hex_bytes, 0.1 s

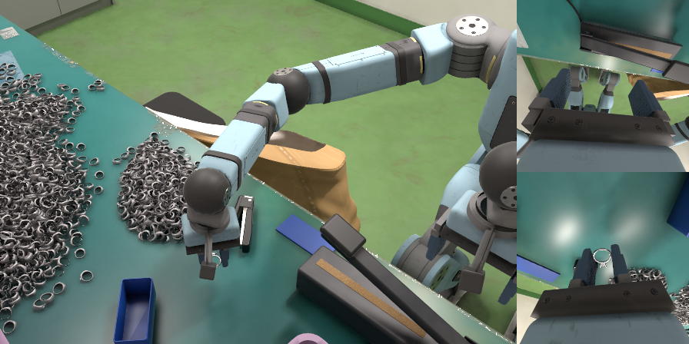R -83 782 584, 0 100 -2, -98 0 -22, 27. L 289 579 416, 0 100 0, -74 0 67, 94. Camera 851, 0 69 72, 100 0 0

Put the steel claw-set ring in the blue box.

7F58807A47D3856689BBA800801800800800800000
